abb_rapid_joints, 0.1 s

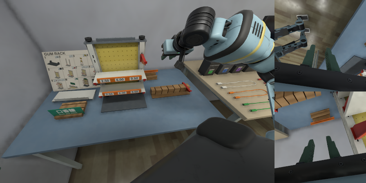R joints 133 72 -79 123 61 -91 -112, 542 -394 326, 67 -26 -70, 36 93 0, 32. L joints 109 64 -55 128 -70 102 -35, 378 251 242, -8 -22 -97, 97 -22 -3, 28. Torso joints 335. Base. Head -29 43. Camera 210 -39 520, 64 -35 -69, -48 -88 0
T_ROB_R: MoveAbsJ [133.1,71.6,-79.0,122.7,61.4,-90.5,-112.0], vmax, fine, tool0;
T_ROB_R: g_MoveTo 31.9;
T_ROB_L: MoveAbsJ [109.2,63.6,-55.3,127.9,-70.1,102.2,-35.2], vmax, fine, tool0;
T_ROB_L: g_MoveTo 27.6;
Set_torso [335.2];
Set_base [0.0,0.0,0.0];
Set_head [-28.5,43.5];

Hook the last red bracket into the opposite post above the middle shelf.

T_ROB_R: MoveAbsJ [129.0,79.1,-79.7,122.7,59.5,-83.3,-117.2], vmax, fine, tool0;
Set_base [-0.1,0.0,0.0];
